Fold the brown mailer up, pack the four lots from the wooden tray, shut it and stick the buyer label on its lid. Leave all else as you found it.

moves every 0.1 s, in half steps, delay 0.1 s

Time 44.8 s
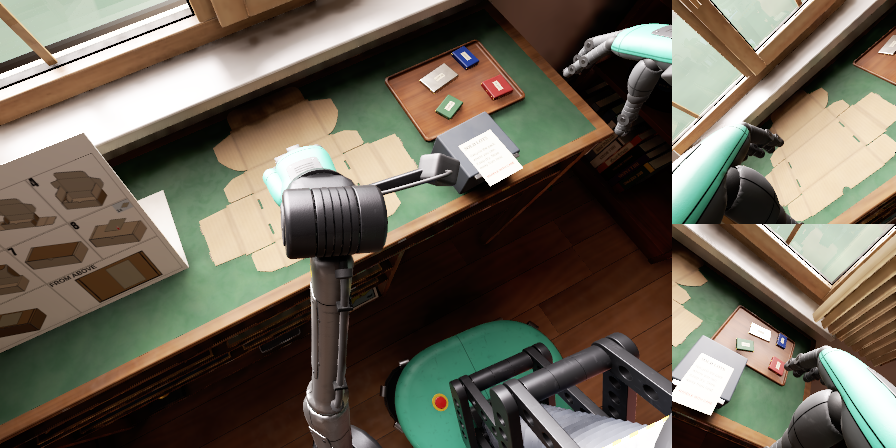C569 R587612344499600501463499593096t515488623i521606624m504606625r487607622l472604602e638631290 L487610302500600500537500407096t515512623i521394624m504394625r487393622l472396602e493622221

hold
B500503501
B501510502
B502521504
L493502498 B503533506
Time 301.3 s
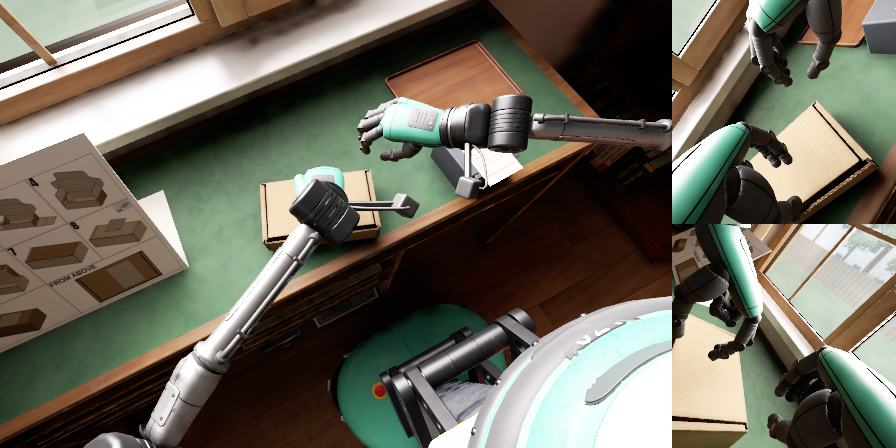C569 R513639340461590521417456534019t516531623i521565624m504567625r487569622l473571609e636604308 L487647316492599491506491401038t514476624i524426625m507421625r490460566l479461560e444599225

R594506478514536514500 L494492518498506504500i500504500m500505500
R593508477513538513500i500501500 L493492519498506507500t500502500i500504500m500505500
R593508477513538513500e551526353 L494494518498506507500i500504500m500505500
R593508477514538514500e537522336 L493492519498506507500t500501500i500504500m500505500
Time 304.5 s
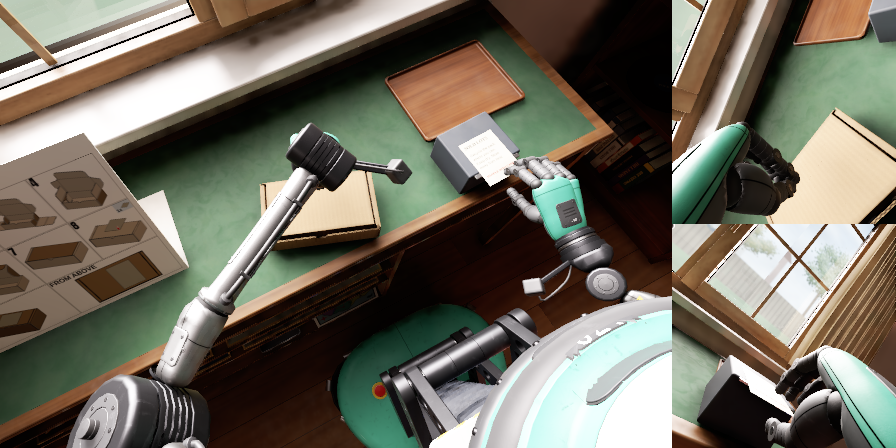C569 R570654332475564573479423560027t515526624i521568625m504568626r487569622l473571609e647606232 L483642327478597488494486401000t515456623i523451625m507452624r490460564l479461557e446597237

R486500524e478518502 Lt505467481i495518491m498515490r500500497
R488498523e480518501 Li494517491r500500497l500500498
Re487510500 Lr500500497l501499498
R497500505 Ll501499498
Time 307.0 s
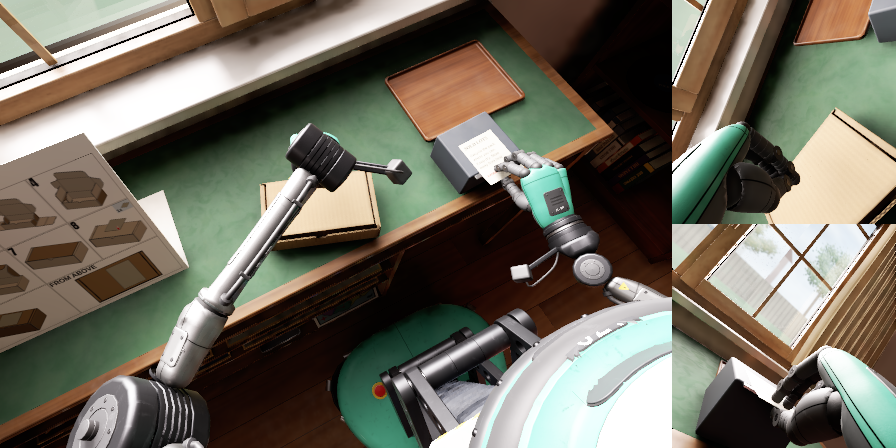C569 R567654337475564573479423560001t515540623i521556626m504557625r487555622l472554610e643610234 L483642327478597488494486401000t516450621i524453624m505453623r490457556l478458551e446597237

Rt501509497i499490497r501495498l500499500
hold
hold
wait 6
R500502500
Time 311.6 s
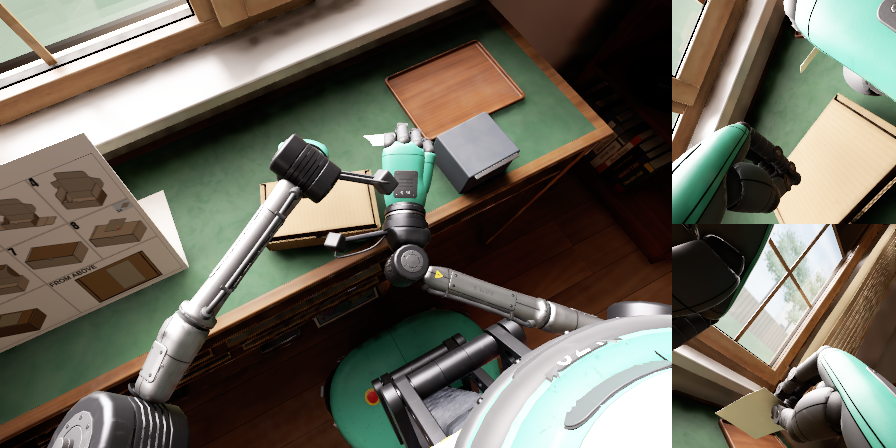C569 R510633337504556583503417556000t515541623i521552625m504553624r487550621l472552610e589630256 L474642321478597488494486401000t516449621i525453624m505453623r490457556l478458551e437597231

B491548499
Rt500508497m500495497l500499500 B491548500
B491545500
B492540500
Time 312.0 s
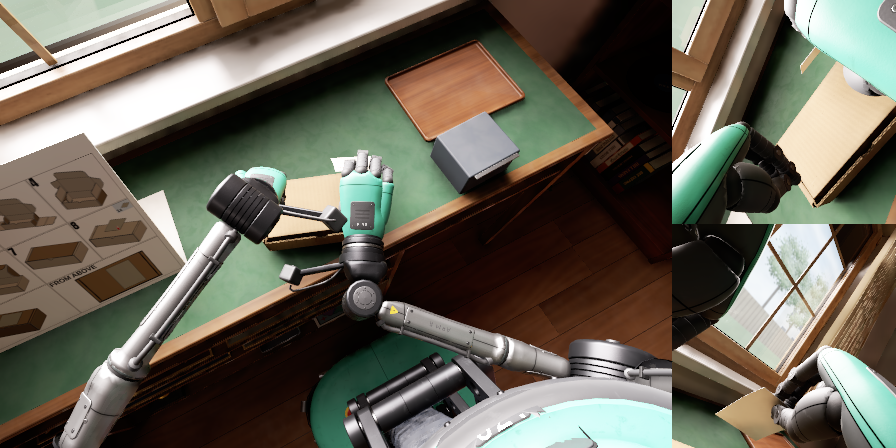C569 R496633327504556583503417556000t515541623i521552625m504553623r487550621l472551610e577630247 L461642310478597488494486401000t516449621i525453624m505453623r490457556l478458551e426597222

B494533499
B496524500
B498513500
hold
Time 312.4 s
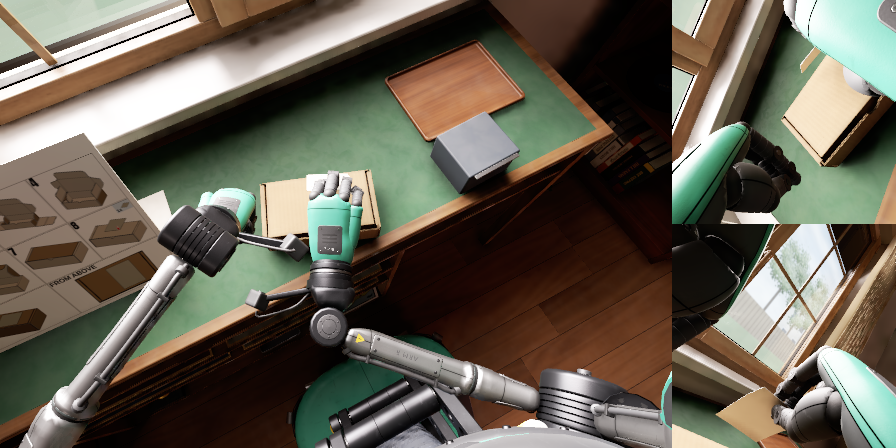C569 R486632319505556583503417556000t515541623i521552625m504553623r487550621l472551610e566630238 L450642303479597488494486401000t516449621i525453624m505453623r490457556l478458551e414597214

hold
R505500503
hold
hold
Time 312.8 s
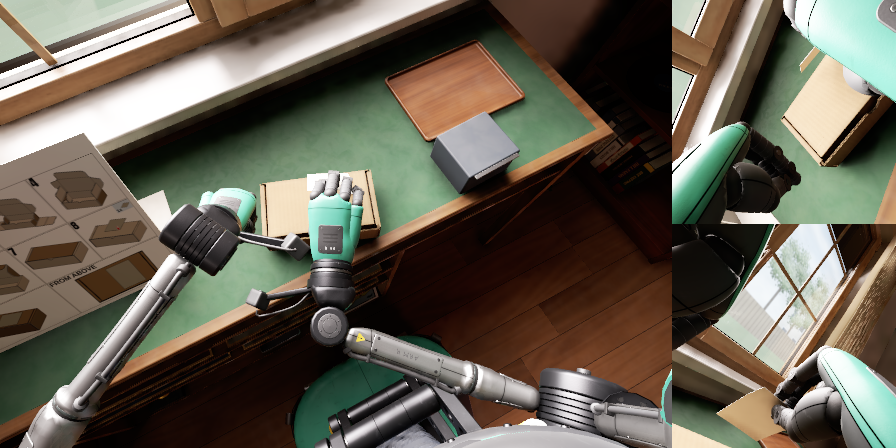C569 R487633320504556583503417556000t515541623i521552625m504553623r487550621l472551610e565630238 L451642303478597488494486401000t516449621i525453624m505453623r490457556l478458551e414597213

hold
hold
hold
R503512500e504500515
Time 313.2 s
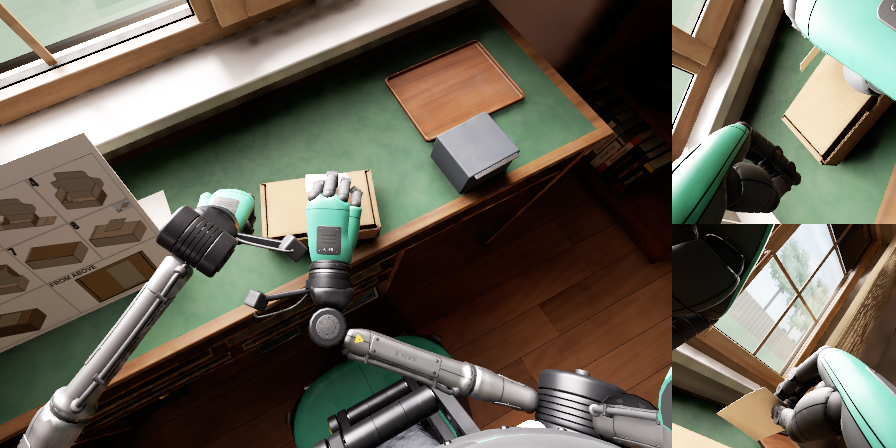C569 R486633320504556583503417556000t515541623i521552625m504553623r487550621l472551610e565630238 L451642303478597488494486401000t516449621i525453624m505453623r490457556l478458551e414597213

R500526500e510500528
R500536500e512500537
R501534502e510498536
R503534500e506498523
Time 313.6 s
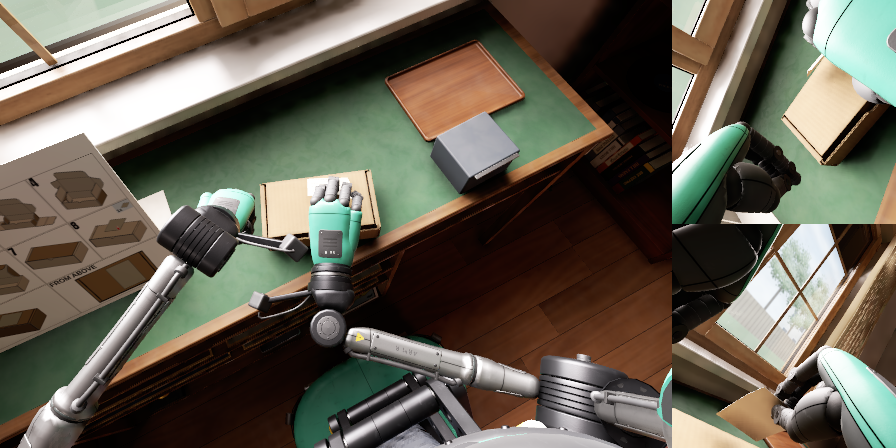C569 R487638320504556583503417556000t515541623i521552625m504553623r487550621l472551610e567630242 L451643303478597488494486401000t516449621i525453624m505453623r490457556l478458551e414597213

R503532500 L504500505
R502530499 L519504526
R500524497 L537506553
R500520494496500501500 L546506571
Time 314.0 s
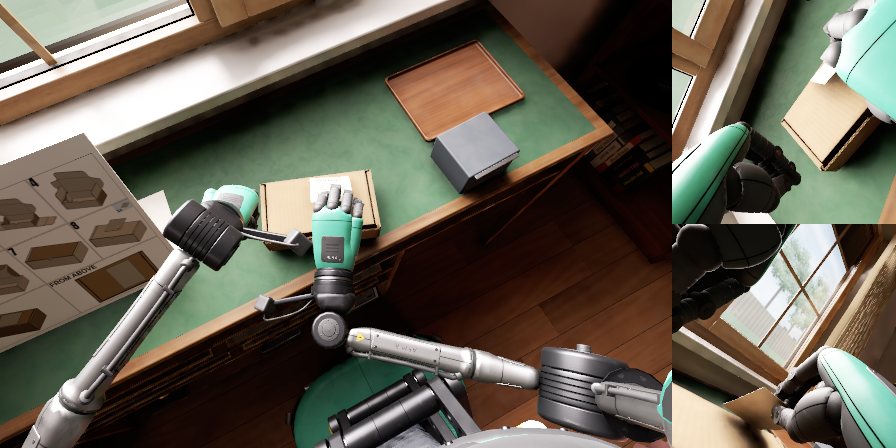C569 R487644320504556583503417556000t515541623i521552625m504553623r487550621l472551610e568630245 L453643306479597488494486401000t516449621i525453624m505453623r490457556l478458551e415597215

R502518493493500501500 L549508574
R501516492487500500500 L550508573
R501516492483500501500 L549508571
R501514492478500502500 L549506571
